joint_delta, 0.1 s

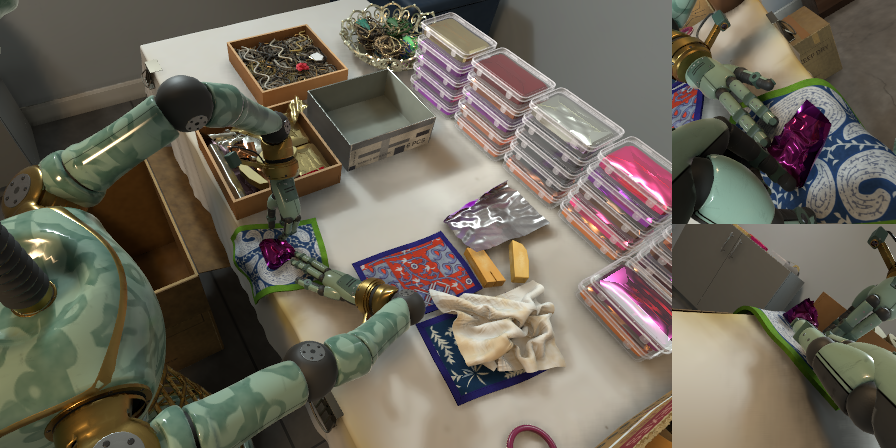R joints 72 0 74 16 -21 -84 -99, 407 8 713, -27 29 -92, -21 91 35, 25, tips 47 87 62, 22 121 81, 3 129 85. L joints 121 -4 -17 82 52 -66 -115, 388 153 766, -26 9 -96, -17 98 14, 8, tips 13 -25 104, 12 -56 106, 5 -37 63. Torso joints 550. Camera 192 -335 1476, 34 50 -79, 87 -50 6

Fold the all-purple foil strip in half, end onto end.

R499494498490498497501497t499500500i500500500m500494507 L496501498499497502499499t500500500i500503499m500500500
